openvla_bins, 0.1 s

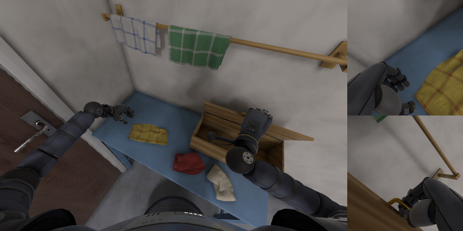R 303 4 515, 51 -11 85, 28 -92 -28, 0, tips 15 44 123, 20 52 125, 5 48 125, -13 57 121, -27 58 108. L -261 23 763, 10 61 79, -45 73 -51, 30, tips 15 -24 124, 21 -69 125, 4 -69 125, -13 -70 122, -28 -71 109. Base. Head 0 52. Camera 719, 0 -61 -79

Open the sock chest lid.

129 126 128 128 128 128 0 128 128 128 128 128 128 128 128 128 128 128 128 128 128 128 128 128 128 128 128 128 79 128 128 128 128 128 128 128 128 128 128 128 128 128 128 128 128 128 128 128 128
